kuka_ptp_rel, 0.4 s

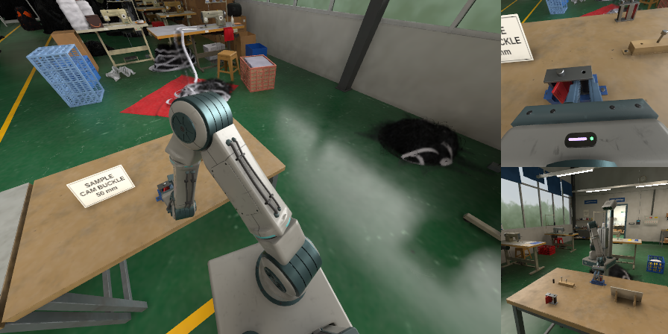R joints -24 40 22 131 -145 61 -20, 517 305 50, 86 23 -45, 26 -97 0, 15. Torso joints 456. Base. Camera -2 125 665, 63 -21 -75, -32 -95 0

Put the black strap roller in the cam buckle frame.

PTP_REL {A1 0.04, A2 0.16, A3 -0.08, A4 -0.43, A5 -0.05, A6 -0.27, A7 -0.17}
GRIP(0.0)
